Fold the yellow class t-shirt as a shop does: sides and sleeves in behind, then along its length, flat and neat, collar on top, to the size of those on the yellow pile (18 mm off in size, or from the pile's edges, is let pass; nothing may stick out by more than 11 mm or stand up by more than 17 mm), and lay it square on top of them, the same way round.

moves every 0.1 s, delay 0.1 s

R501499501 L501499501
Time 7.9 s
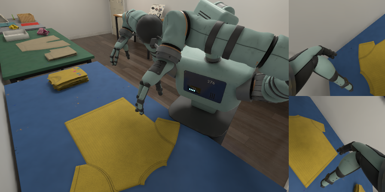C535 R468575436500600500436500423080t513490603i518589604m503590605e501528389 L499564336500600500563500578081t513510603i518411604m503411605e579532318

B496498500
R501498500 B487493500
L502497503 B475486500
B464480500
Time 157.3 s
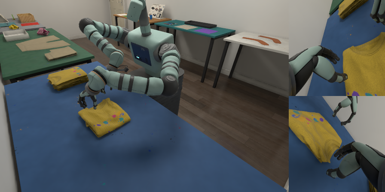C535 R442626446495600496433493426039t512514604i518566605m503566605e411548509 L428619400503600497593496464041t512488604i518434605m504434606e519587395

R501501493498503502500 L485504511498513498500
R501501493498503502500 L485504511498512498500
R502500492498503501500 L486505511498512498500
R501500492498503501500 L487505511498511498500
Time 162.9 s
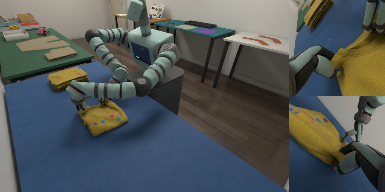C535 R441641433486598487425481436008t514533601i518553604m503555604e420561497 L413641411513598485564481426012t514469602i517446604m504443604e493596407

R499501500498500502500t499490503i500504501m500503501 Lt499509502i500497501m500499501
R499501500m500502502 L502500499498500499500t499507502
R499501500499500502500t500493502i500502501 L502501498498500498500t499506502i501498501m500501501
R498501500498500502500t500495502i500503501m500501501 L502501499498500498500m500500501
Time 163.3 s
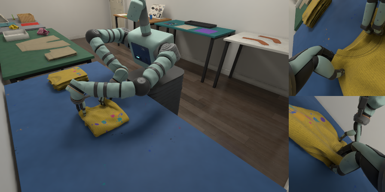C535 R441641433483597485426477437017t513527603i518556605m503557605e421561496 L414641411514597483563478426020t513476604i517444605m504443605e492595408

R498502500498500502500t500497501i500502501m500499500 L502501499497500498500t500500501m500501500
R499502500498500503500t500507499i500496499m500497499 L502502498497500497500t501490498i500505499m500503499
R499502499t501517495i499488497m500493498 L502502498498500497500t502481494i499512497m500507498
R498501499499500501500t503525489i499482493m500490496 L502501498t503475490i499516495m500509497
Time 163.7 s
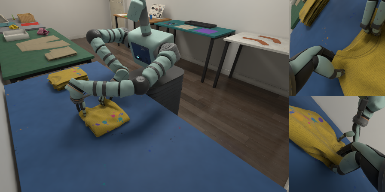C535 R440641432480596482427473437010t513531603i518554604m503555605e422562496 L414641410518596480563473427012t513471603i518448604m504446605e491594408

R498499499t503523489i499483494m500490497 L502500499499500500500t503475489i499516494m500509497
R499500500t503520490i500484494m501491497 L502499500499500500500t503478489i499515494m500507497
Lt503478489i499515493m500507497
Rt503521490i500484494m501492497 L501500500i500516493
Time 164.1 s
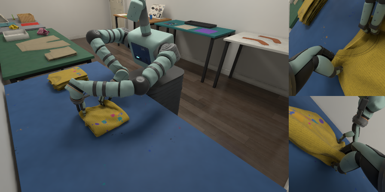C535 R440641432480596482427473438003t513535602i518551604m504552604e422562496 L415641409518596479563472427003t513466602i516451604m503450604e492594408

R499501501t503521489i499483493m500491496 L501501500t503478489i501517493m500507497
Rt502522489i498483493 Lt503477489
Rm500490496 Lm501508497
Lm501509497
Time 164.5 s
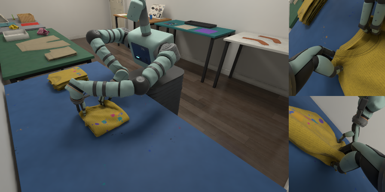C535 R440641432479596481427472438003t514535602i519551604m504551604e422562496 L415641409518596479563472427001t514465602i524453604m503450604e492594408

R499502501 L501501500t503477488
Ri499482493 Lt503476488
Lm500510496
Rt503523488
Rm500490496
L501500500t503475487i492515493
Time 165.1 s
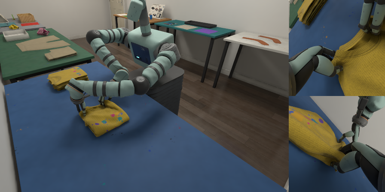C535 R439641432479596481427472438003t515535603i521550605m504551605e421562496 L415641409518596479563472427001t514465603i524453604m503451605e491594408

hold
Rm500490496 Li493516493
Li497518492
Lt505476487
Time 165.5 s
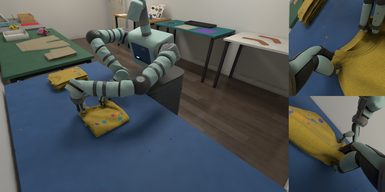C535 R439641432479596481427472438003t514534603i521550605m504551605e421562496 L415641409518596479563472427001t511465603i517452605m502451605e492594408

Li499519491m502510496
L500501500
hold
L501501500t505475487
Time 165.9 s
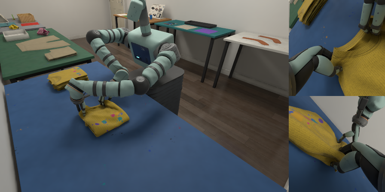C535 R439641432479596481427472438003t514534603i521550605m504551605e421562496 L415641409518596479563472427000t512465603i519453605m504451605e491594408

hold
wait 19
R500500500501500500500 L501499500
R501497500502500500500 L502497499501500501500
R501495500503500500500t502524487 L502494499502500502500
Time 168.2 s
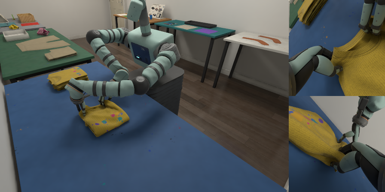C535 R440641431479596483427473438003t515534603i521550605m504551605e422562496 L415640409517596479563473427000t513465603i520453605m505451605e492594407

R501493499503500500500 L502492499502500502500
R502491499503500500500i496483492m500490495 L502490500503500502500
R502489500504500500500 L503489500503500503500
R501489500504501500500 L503489500503500503500
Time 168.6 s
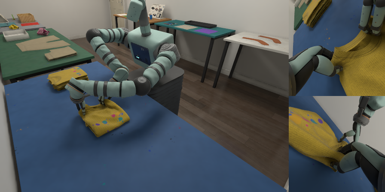C535 R440638431479597488427476436003t514534603i520550605m504550605e423559496 L415637408514598483564479426000t513465603i520453605m505451605e494593406

R501489500503501500500i497482492 L502490500503500503500
R501490500503500499500 L501490500503500502500
R501490500504500499500 L502490500503500502500
R501491500504500500500t502525487i493485493 L502491500503500502500
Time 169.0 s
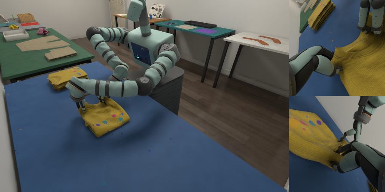C535 R440634430480598494426481436003t515534603i525548604m504550605e423557496 L416633408510599488564485425000t513465603i520453605m505451605e496593404

R502491500503500500500m500489496 L502492500502500502500
R502492500502500500500t502526487 L501492500502500502500
R500494500i494484493 L501493501502500502500
R500496501501500500500
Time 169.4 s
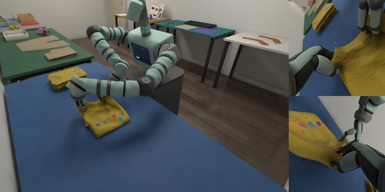C535 R441631430480598497426483435003t513534603i520549605m503550605e424555496 L416630407507599492565489425000t513465603i520453605m505451605e497593404

Rt503526486i497482492 L500498501
Rm501490495
hold
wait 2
R501494501 L501494501
